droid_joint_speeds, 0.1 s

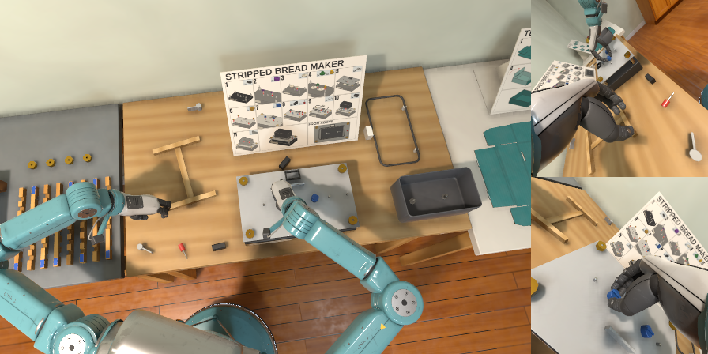R joints 99 38 -83 109 64 -68 45, 555 -89 111, 0 0 -100, 87 49 0, 13, tips 15 32 124, 23 61 125, 5 59 125. L joints 113 79 -92 128 105 -60 -13, 420 242 143, 0 0 -100, -49 87 0, 35, tips 15 -22 124, 24 -72 125, 6 -72 125. Torso joints 213. Base. Camera 268 -124 1195, 31 8 -95, 26 -97 0

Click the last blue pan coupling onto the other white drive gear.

[-0.05, 0.02, -0.02, 0.02, -0.05, 0.03, 0.01, 1.00, 0.005, 0.027, -0.014, -0.002, -0.015, -0.005, 0.000, -0.012, -0.002, 0.00, 0.00, 0.00, 0.01, 0.00, 0.00, 0.01, 0.64, 0.000, 0.000, 0.000, 0.000, 0.000, 0.000, 0.000, 0.000, 0.000, 0.000, 0.000, 0.000, 0.00]
